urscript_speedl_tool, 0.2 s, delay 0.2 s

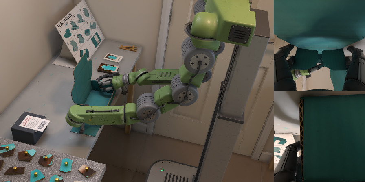R -125 1079 1458, -91 38 18, -20 -1 -98, 5, tips 18 -19 146, 18 1 143, -18 -3 137, -18 -15 146. L -143 1114 1252, 17 61 77, -98 0 22, 126, tips 18 82 140, 18 -77 143, -18 -77 143, -18 81 141. Base. Camera 1135, 5 61 79, 100 -7 0

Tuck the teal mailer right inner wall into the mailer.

speedl(in_tool([0.000, 0.000, 0.000, 0.00, 0.00, 0.00]), a=5) # right
rq_move(255) # right
set_thumb([0.000, 0.000, 0.000]) # right
set_index([0.000, 0.000, 0.000]) # right
set_middle([0.000, 0.000, 0.000]) # right
set_ring([0.000, 0.000, 0.000]) # right
speedl(in_tool([-0.001, -0.001, -0.010, 0.00, 0.00, 0.00]), a=5) # left
rq_move(0) # left
set_thumb([0.000, -0.032, 0.019]) # left
set_index([0.000, 0.016, 0.006]) # left
set_middle([0.000, 0.021, 0.010]) # left
set_ring([0.000, -0.035, 0.019]) # left
set_base([0.000, 0.000, 0.00])
